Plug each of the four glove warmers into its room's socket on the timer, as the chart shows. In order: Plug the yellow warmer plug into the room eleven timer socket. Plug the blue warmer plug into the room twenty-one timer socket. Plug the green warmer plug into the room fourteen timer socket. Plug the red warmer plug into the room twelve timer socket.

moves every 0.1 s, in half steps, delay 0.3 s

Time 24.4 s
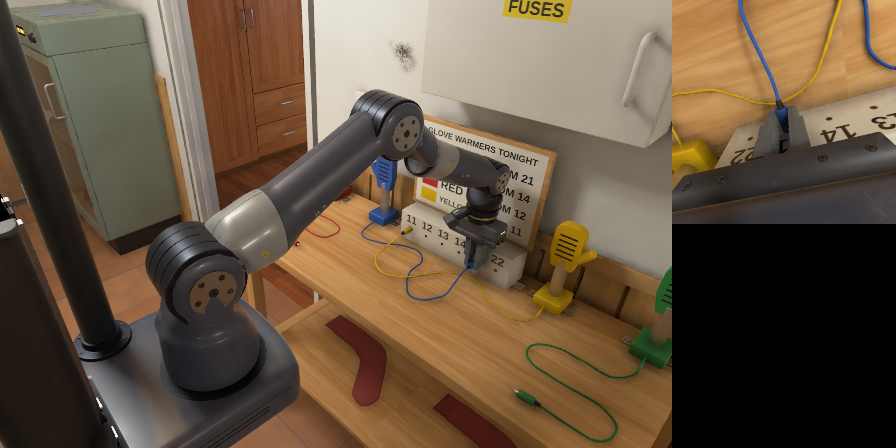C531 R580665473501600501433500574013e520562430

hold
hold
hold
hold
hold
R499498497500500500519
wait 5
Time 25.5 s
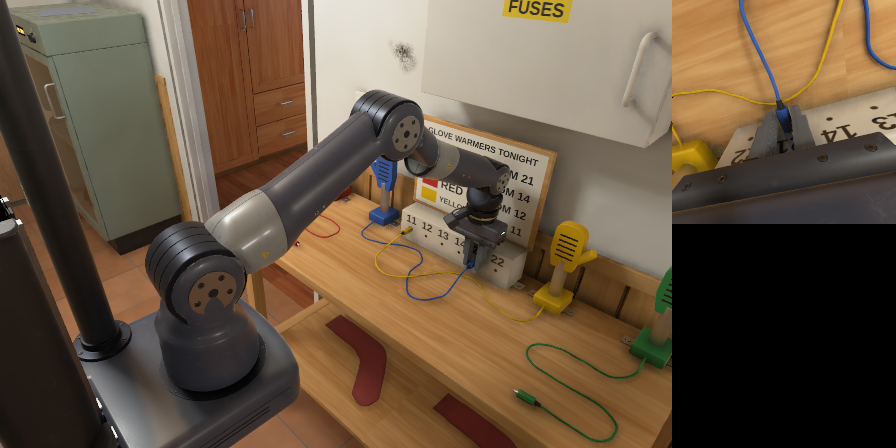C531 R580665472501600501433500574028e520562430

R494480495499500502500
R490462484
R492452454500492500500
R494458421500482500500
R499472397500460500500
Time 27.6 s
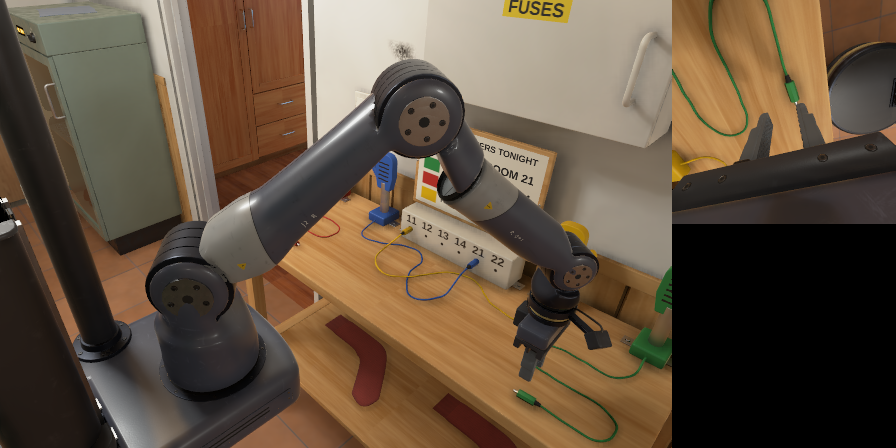C531 R584661387500600501431500427032e524543384

hold
hold
hold
hold
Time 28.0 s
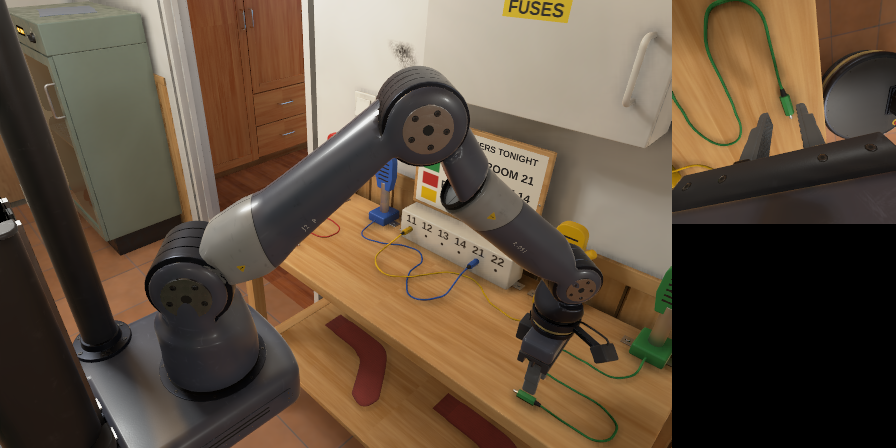C531 R584662385500600500432500427032e524543384

R497498501
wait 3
R498508499
R498520499
R496536498
R496544498
R496540498
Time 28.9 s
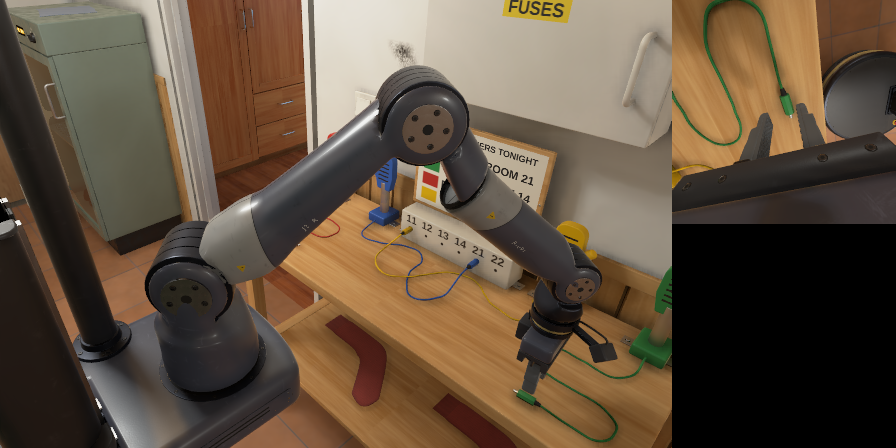C531 R584663386500600500432500427032e525544384

R499526497
hold
R498502499
R498498499500500500468
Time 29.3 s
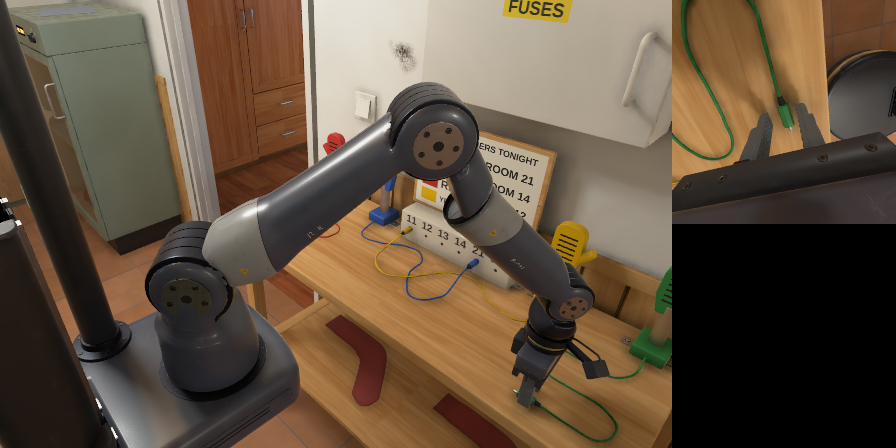C531 R583673385500600500432500427032e528549384

hold
hold
hold
hold
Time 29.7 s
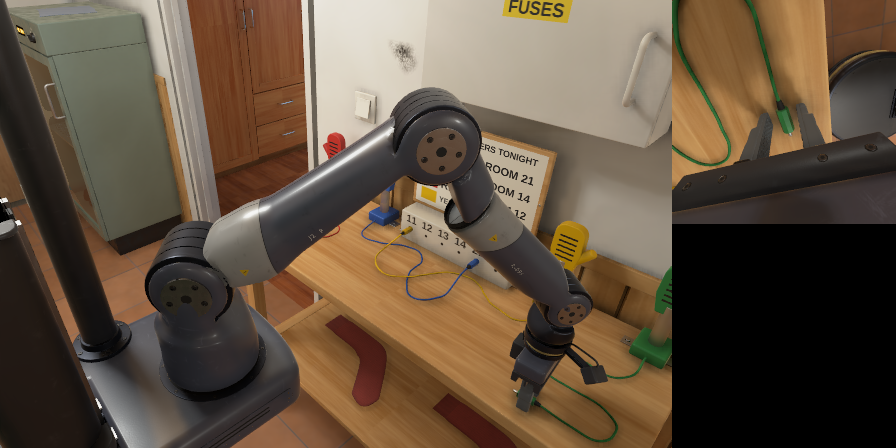C531 R583673385500600500432500427026e528549383

hold
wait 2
R499480502
R497460505
R490438524500510500500
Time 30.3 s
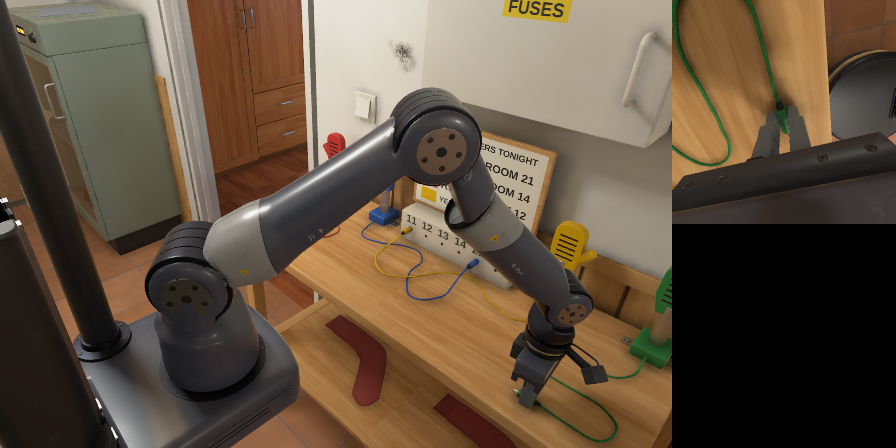C531 R583673385500600500432500427013e528549383

R482432549500522500500
R471452582500538500500
R464482605500554500500
R463498616500564500500
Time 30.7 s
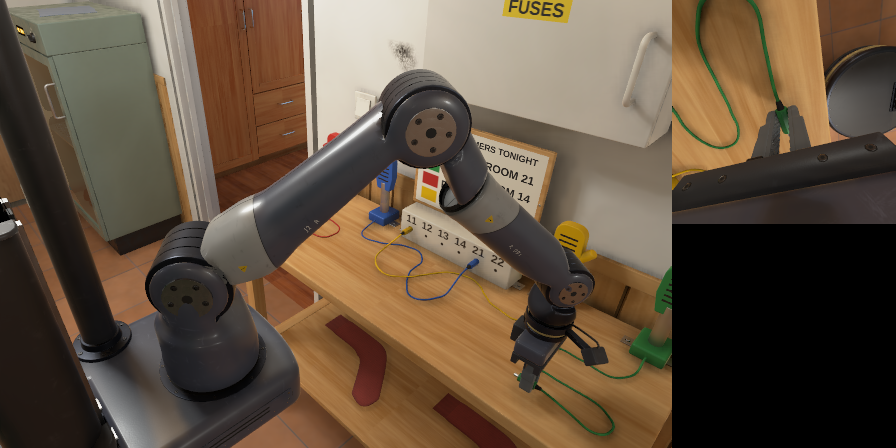C531 R582662390500600500426500433013e523541386

R463500616500566500500
R463500616502566501500
R463500616502566501500
R463500616500566500500
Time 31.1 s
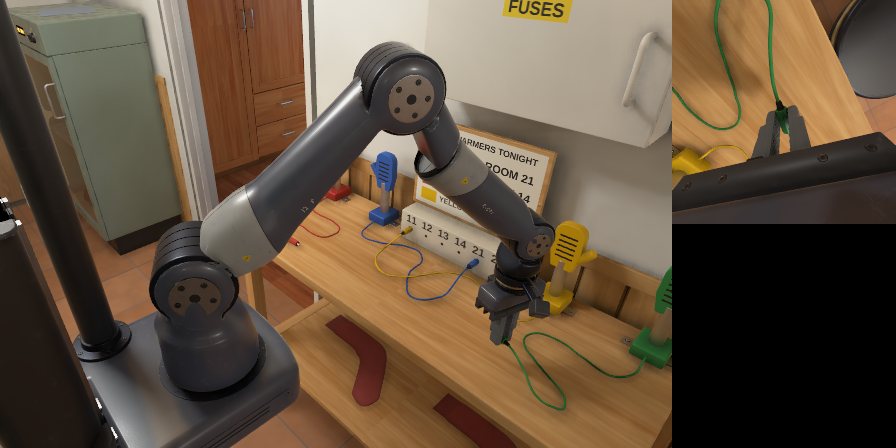C531 R574659414500600499404500471013e518538400

R461500615500566500500
R462500613502566501500
R464500614503566499500
R469502616501566498500
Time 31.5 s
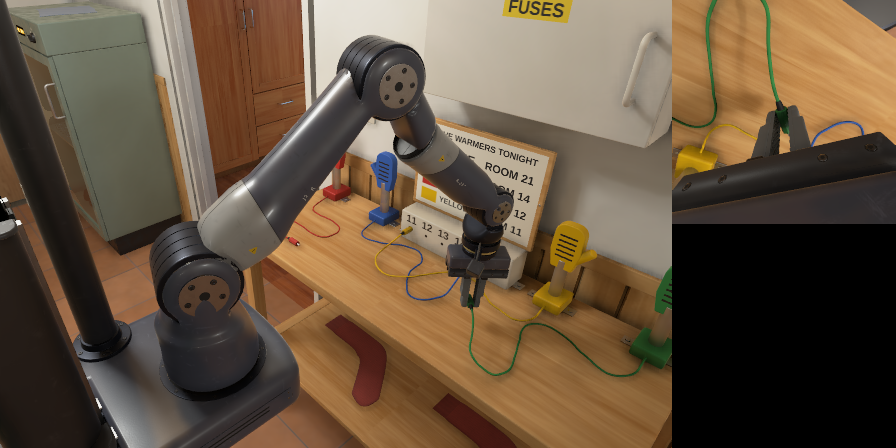C531 R566660440500600499402500520013e514539413

R477504614500562500500
R501512607502550501500
R525520595502534501500
R536522567502518501500
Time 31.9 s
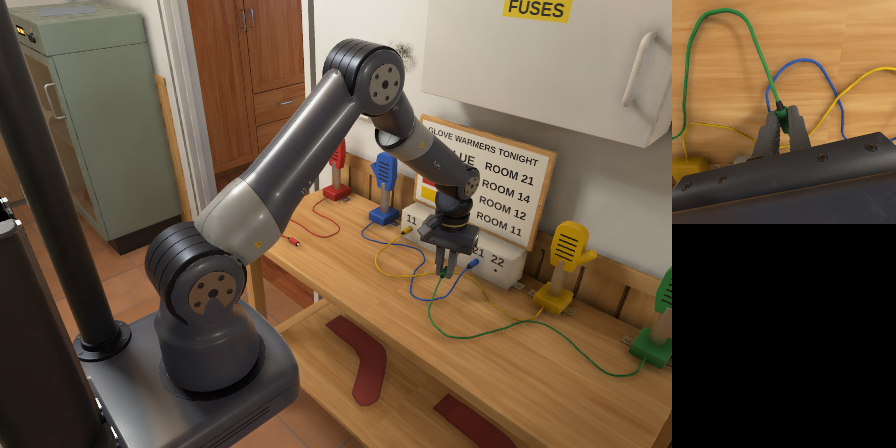C531 R559660465500600499422501563013e510544427

R532516538
R518506513
hold
hold
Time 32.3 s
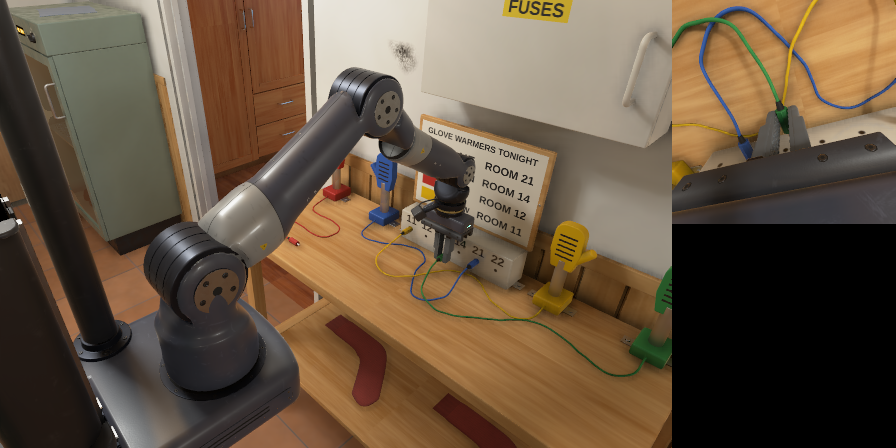C531 R565665480499600500433500575013e513557435

hold
hold
hold
R501498498
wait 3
R502500496
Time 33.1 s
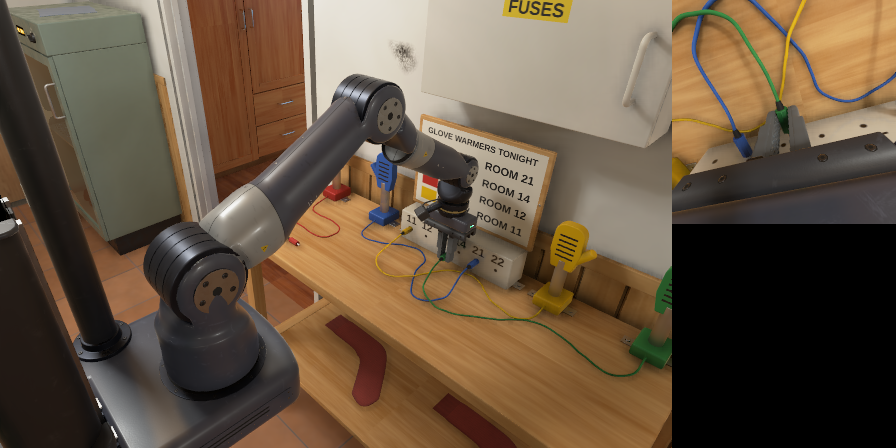C531 R566665481500600500433500574013e513557435

R505500494
R508498493
R510498494
R510498494
R509498495
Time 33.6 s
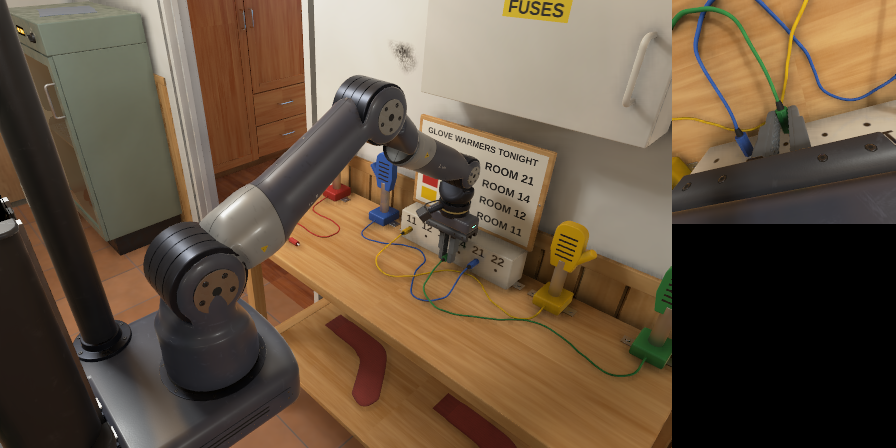C531 R568665480500600500433500574013e514558435

R509498500
R507500504
R506498505
R506498505
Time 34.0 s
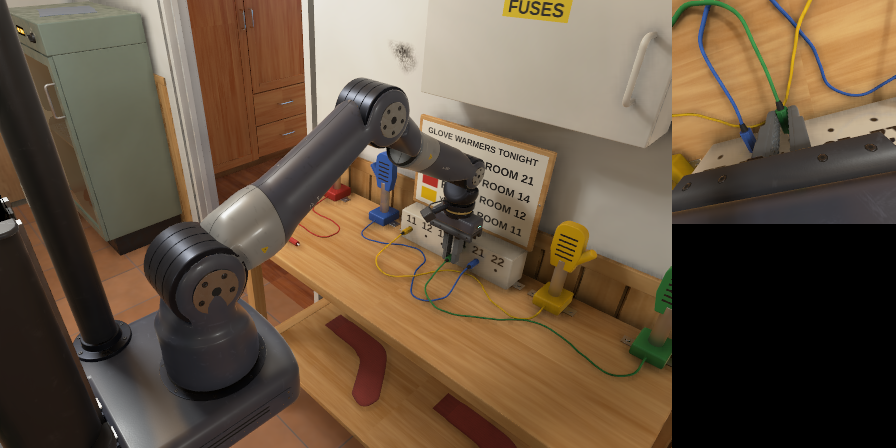C531 R569665480500600500433500574013e515559434

R508498506501500498500
R508500506
R510500507
R511500510
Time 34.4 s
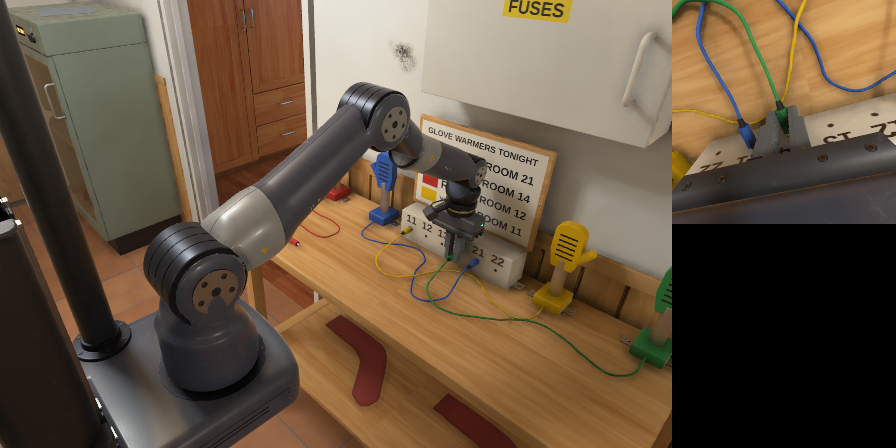C531 R571665481499600500433500574013e515561435

R513500511
R513500511
hold
hold
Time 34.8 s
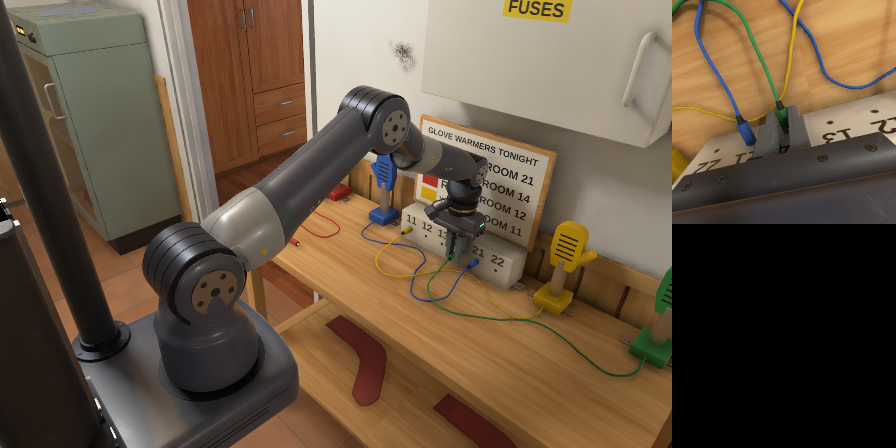C531 R572665482499600499433500574013e516563435

R502500501
R499500497
hold
hold
R497500496
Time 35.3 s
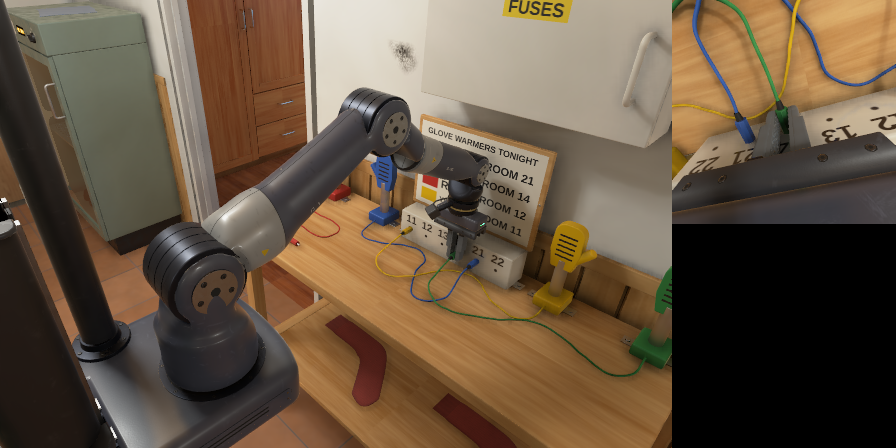C531 R572665482500600500433500574013e516562435

hold
hold
R497500496499500502519
hold
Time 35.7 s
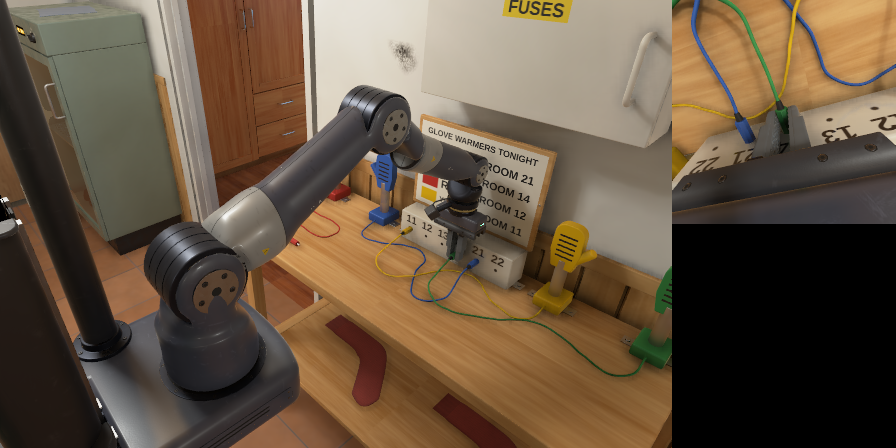C531 R572665482500600500433500574013e516562435

R497498496500500500500
hold
hold
hold
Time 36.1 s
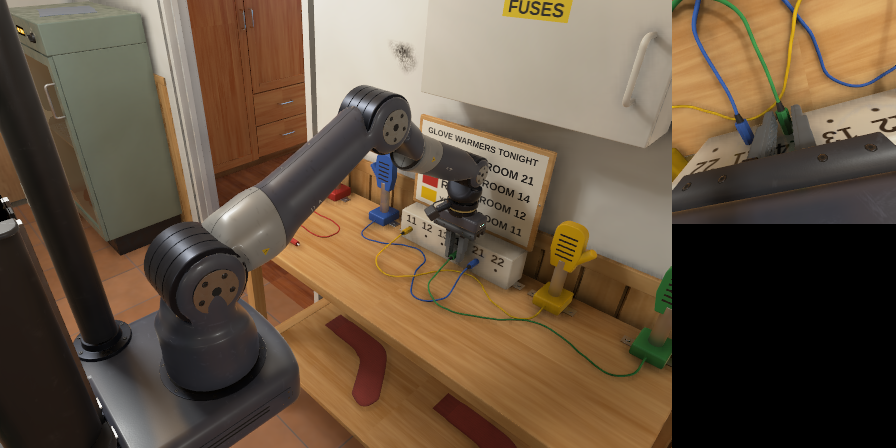C531 R572665481500600500433500574029e516562435

R497482496
R487462494
R460450500500504500500
R429452512500512500500
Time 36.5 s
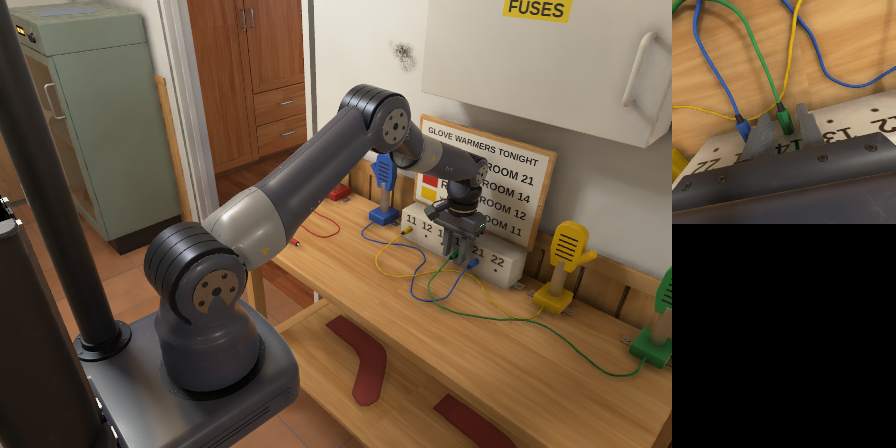C531 R571663481500600500433500574032e515561435

R404470526500528500500
R390490533500546500500
R384500536500556500500
R384500536500560500500
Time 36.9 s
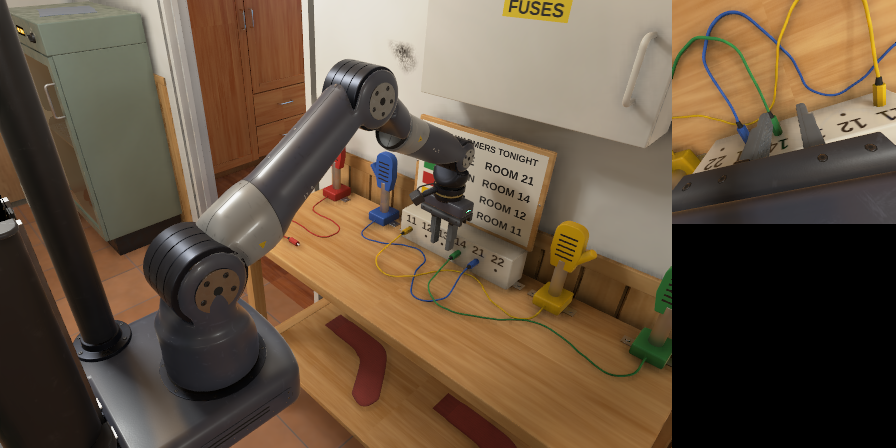C531 R558655484500600500441500581032e507548435

R384502536499562502500
R384502536499562502500
R386500537500562500500
R384500536502564501500
